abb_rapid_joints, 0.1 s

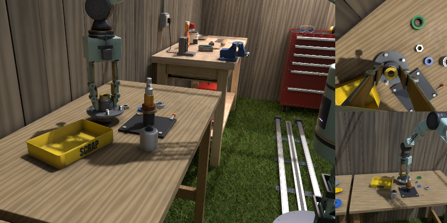R joints -16 58 75 0 46 -118, 942 265 78, 0 0 -100, -72 -69 0, 55. Torso joints 229. Base. Camera 423 1234 460, 25 -90 -36, -96 -28 3
MoveAbsJ [-16.2,58.4,75.1,0.1,46.5,-117.9], vmax, fine, tool0;
g_MoveTo 55.3;
Set_torso [228.7];
Set_base [0.0,0.0,0.0];

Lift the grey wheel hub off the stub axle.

MoveAbsJ [-16.2,58.5,75.3,0.2,46.1,-117.9], vmax, fine, tool0;
g_MoveTo 45.7;
Set_base [0.0,-0.2,0.0];
